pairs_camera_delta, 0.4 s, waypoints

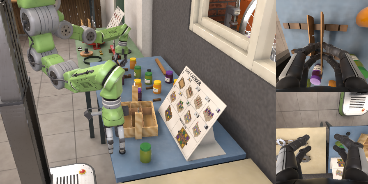R -82 171 936, 1 88 48, -23 -47 85, 66, tips 18 -41 147, 18 41 147, -18 41 147, -18 -41 147. L -130 -192 1935, -15 89 44, 96 3 29, 0, tips 19 5 145, 18 -7 145, -18 -7 146, -18 5 146. Base. Camera 841, -1 -88 -48

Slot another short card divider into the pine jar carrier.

R: position x=+0 y=+0 z=+0 rotation rx=+0.0 ry=+0.0 rz=+0.1 grip=-1 thumb thumb_x=+0 thumb_y=+0 thumb_z=+0 index index_x=+0 index_y=+0 index_z=+0 middle middle_x=+0 middle_y=+0 middle_z=+0 ring ring_x=+0 ring_y=+0 ring_z=+0 | L: position x=+3 y=-13 z=-12 rotation rx=+0.1 ry=-0.1 rz=+0.2 thumb thumb_x=+0 thumb_y=-25 thumb_z=-16 index index_x=+0 index_y=+34 index_z=-24 middle middle_x=+0 middle_y=+37 middle_z=-26 ring ring_x=+0 ring_y=-36 ring_z=-25 | base forward=+0 left=+0 turn_left=+0.0
